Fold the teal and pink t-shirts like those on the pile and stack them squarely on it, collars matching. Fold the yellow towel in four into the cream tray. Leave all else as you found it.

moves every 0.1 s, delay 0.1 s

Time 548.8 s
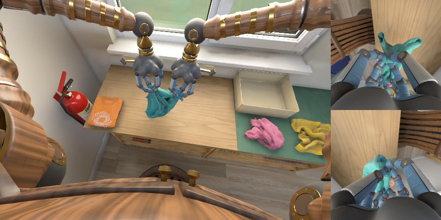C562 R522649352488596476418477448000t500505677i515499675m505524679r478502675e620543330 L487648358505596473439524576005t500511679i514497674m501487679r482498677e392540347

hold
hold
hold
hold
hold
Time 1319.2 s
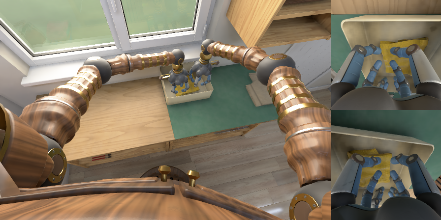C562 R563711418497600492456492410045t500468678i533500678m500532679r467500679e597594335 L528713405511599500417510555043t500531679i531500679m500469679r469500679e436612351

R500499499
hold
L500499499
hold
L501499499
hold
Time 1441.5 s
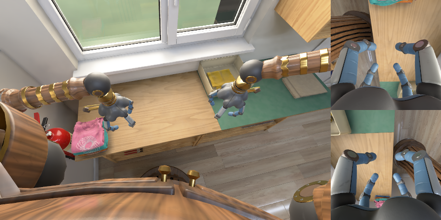C562 R578669341496600503443500418079t500450679i550500679m500549679r450500679e655537298 L451669326504600501417503555080t500550679i549500679m500450679r450500679e349599293

hold
hold
hold
hold
hold
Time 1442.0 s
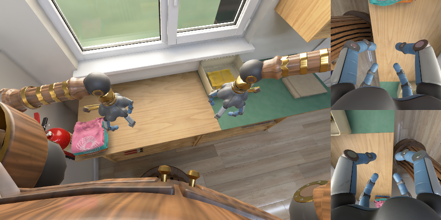C562 R578669341496600503443500418079t500450679i550500679m500549679r450500679e654537298 L451669326504600501417503555080t500550679i549500679m500450679r450500679e349599293

hold
hold
hold
hold
hold
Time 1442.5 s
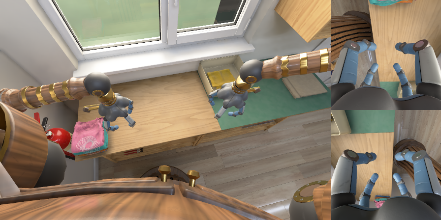C562 R578669341496600503443500418079t500450679i550500679m500549679r450500679e655537298 L451669326504600501417503555080t500550679i549500679m500450679r450500679e349599293

hold
hold
hold
hold
hold
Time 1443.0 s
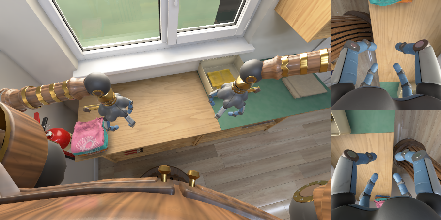C562 R578669341496600503443500418079t500450679i550500679m500549679r450500679e655537298 L451669326504600501417503555080t500550679i549500679m500450679r450500679e349599293

done
